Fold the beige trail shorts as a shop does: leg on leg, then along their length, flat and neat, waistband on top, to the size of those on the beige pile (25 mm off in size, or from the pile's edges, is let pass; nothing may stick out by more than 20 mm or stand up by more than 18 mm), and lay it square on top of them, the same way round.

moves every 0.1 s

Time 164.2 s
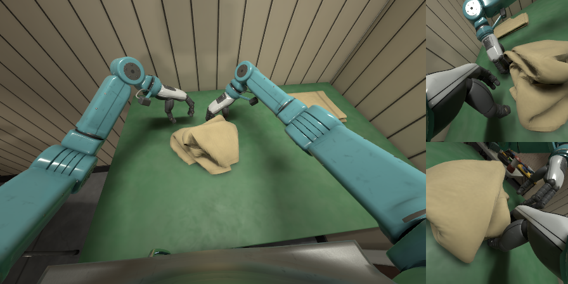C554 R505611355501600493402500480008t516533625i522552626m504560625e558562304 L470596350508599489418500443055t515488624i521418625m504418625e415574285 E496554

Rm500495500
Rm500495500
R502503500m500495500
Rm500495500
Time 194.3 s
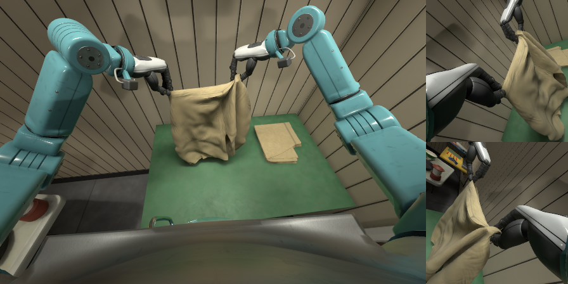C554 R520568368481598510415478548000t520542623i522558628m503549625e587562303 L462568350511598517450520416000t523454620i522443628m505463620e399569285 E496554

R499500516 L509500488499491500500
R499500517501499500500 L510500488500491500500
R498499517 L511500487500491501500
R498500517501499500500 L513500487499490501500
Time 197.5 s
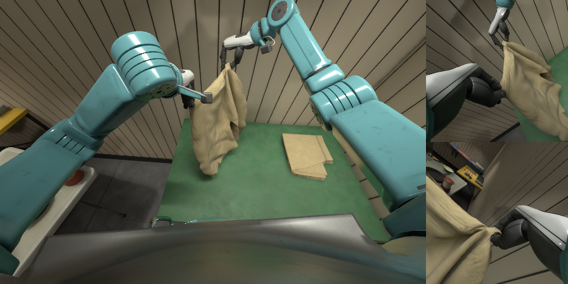C554 R513569387478597510413476543000t520541623i522557628m503548625e572550310 L482568335501598518492518402000t524454620i522443628m505463620e422565299 E496554

B497522572
B497522573
B497522572
B497521569
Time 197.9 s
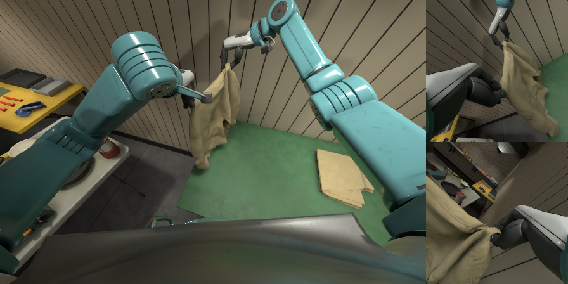C554 R513569387479597510413476543000t520541623i522557628m503548624e572550310 L482568335501598518492518402000t524454620i522443627m505463620e422565299 E496554

L501500498 B497519564
B498516556
B498513546
B499510534
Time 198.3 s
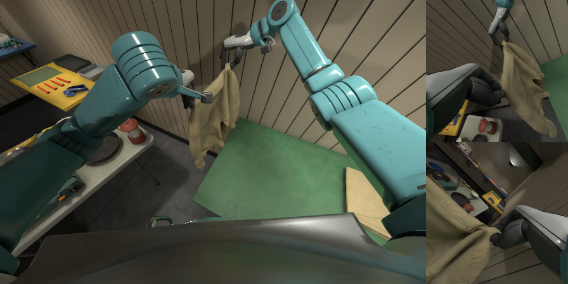C554 R513568387479597510413477543000t521541623i522557628m503548624e571550311 L482568335502598518492518402000t524454620i522443627m505463620e421565298 E496554

B499507522
B500503510
hold
hold
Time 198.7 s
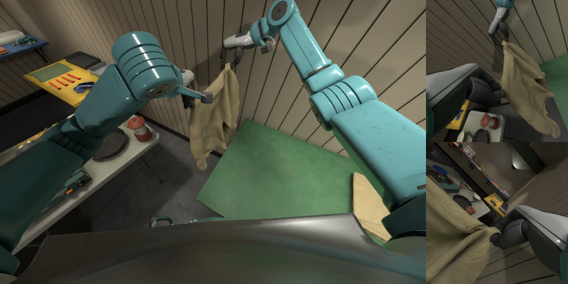C554 R513568387479597510413476543000t521541623i522557628m503548624e568550312 L482568335501598518492518402000t524454620i522443627m505463620e419565296 E496554

R503500502
hold
hold
hold
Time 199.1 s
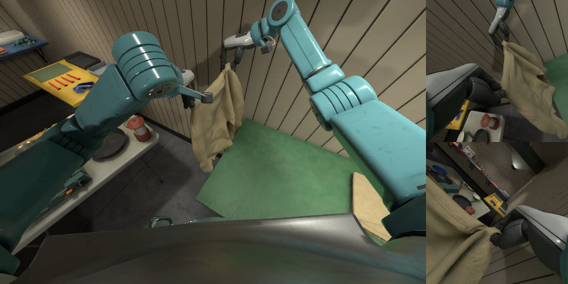C554 R513568387478597510413476543000t521541623i522557628m503548624e569550312 L482568335501598518492518402000t524454620i522443627m505463620e419565297 E496554

hold
R500500500500500500500 L500500500500500500500
hold
hold
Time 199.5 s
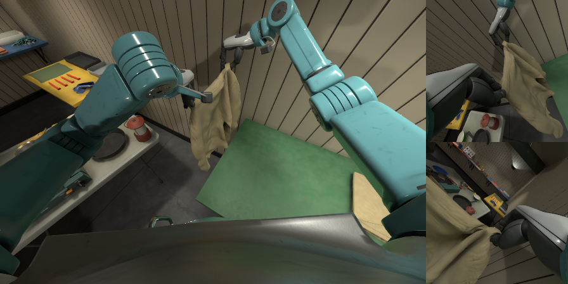C554 R512568387478597510413476543000t521541623i522557628m504548624e569550312 L482568336502598518493518402000t524454620i522443627m505463620e419565296 E496554

hold
L501500499
hold
hold
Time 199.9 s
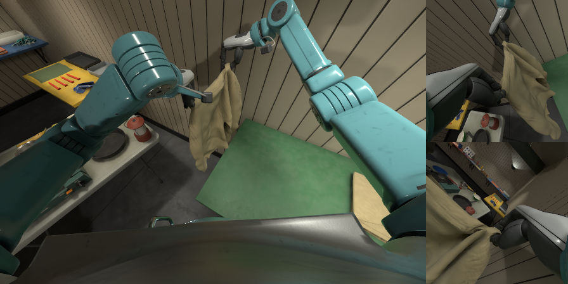C554 R512568387478597510413476543000t521541623i522557628m504548624e569550312 L482568336502598518493518402000t524454620i522443627m505463620e419565296 E496554

hold
hold
hold
hold
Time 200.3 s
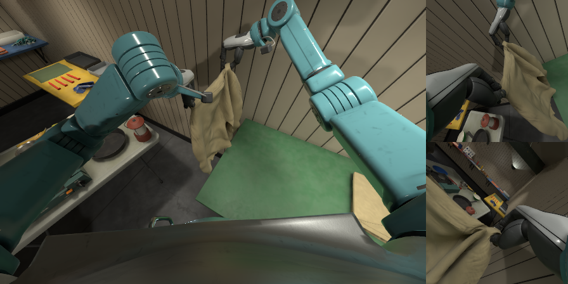C554 R512568387478597510413476543000t521541623i522557628m504548624e569550312 L482568336502598518493518402000t524454620i522443627m505463620e419565296 E496554

hold
hold
hold
hold
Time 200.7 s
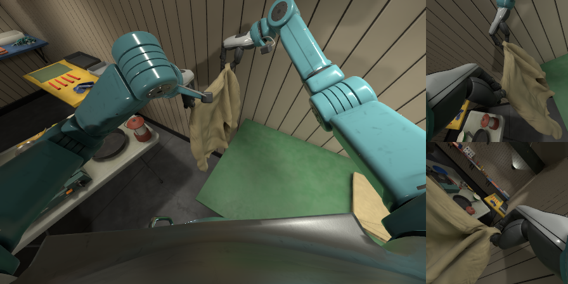C554 R512568387478597510413476543000t521541623i522557628m504548624e569550312 L482568336502598518493518402000t524454620i522443627m505463620e419565296 E496554

hold
hold
hold
hold
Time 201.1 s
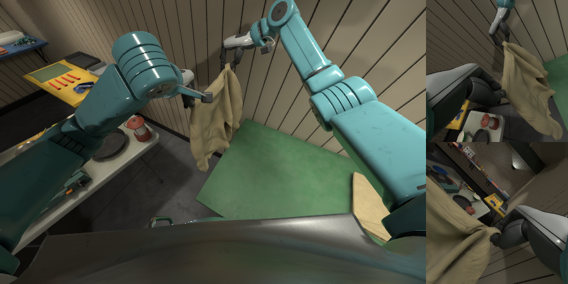C554 R512568387478597510413476543000t521541623i522557628m504548624e569550312 L482568336502598518493518402000t524454620i522443627m505463620e419565296 E496554

hold
hold
hold
hold
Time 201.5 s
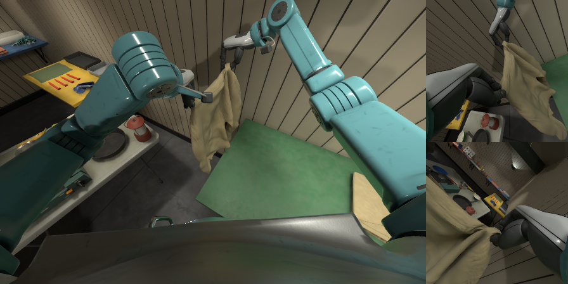C554 R512568387478597510413476543000t521541623i522557628m504548624e569550312 L482568336502598518493518402000t524454620i522443627m505463620e419565296 E496554

hold
hold
hold
hold
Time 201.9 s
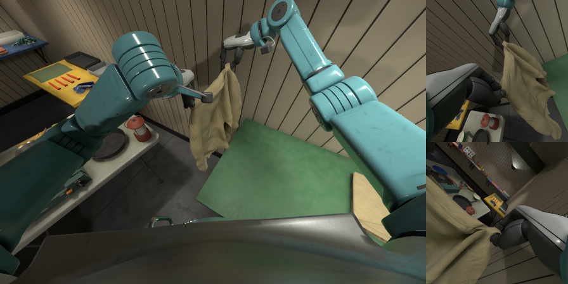C554 R512568387478597510413476543000t521541623i522557628m504548624e569550312 L482568336502598518493518402000t524454620i522443627m505463620e419565296 E496554

hold
hold
hold
hold
